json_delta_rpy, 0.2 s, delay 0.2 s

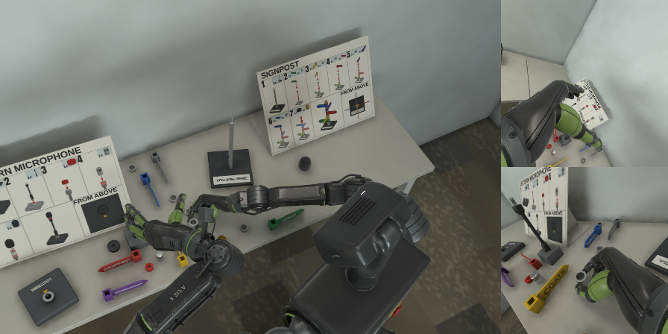R 545 -1 36, 8 76 -64, 100 -10 0, 11, tips 15 28 124, 15 64 125, 6 44 67, -9 40 58, -21 40 53. L 452 185 493, 80 -48 -34, -51 -86 1, 96, tips 15 12 123, 21 -106 124, 4 -106 125, -13 -107 122, -28 -104 102. Base. Camera -91 540 1590, 35 -43 -83, -73 -68 5

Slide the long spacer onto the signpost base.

{"right": {"position": {"x": -6.7, "y": -19.0, "z": 43.9}, "rotation": {"roll": -0.1, "pitch": 0.0, "yaw": -2.6}, "grip": 0.00, "middle": {"middle_x": 0.0, "middle_y": 0.0, "middle_z": -1.4}, "ring": {"ring_x": -1.0, "ring_y": 0.2, "ring_z": -0.2}}}
